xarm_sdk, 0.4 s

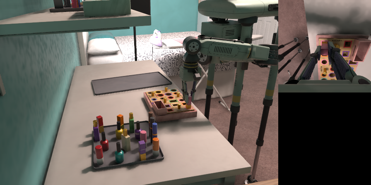R 493 286 893, 0 -1 -100, 100 -9 0, 19. Base. Camera 966 1161 1344, -24 -89 -39, -96 27 -4
arm.set_servo_cartesian([493.0, 285.9, 893.2, 179.8, 0.3, 84.7])
arm.set_gripper_position(134)
base.move(0.0, 0.0, 0.0)

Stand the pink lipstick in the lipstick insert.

arm.set_servo_cartesian([493.1, 285.7, 883.0, 179.8, 0.3, 84.7])
arm.set_gripper_position(73)
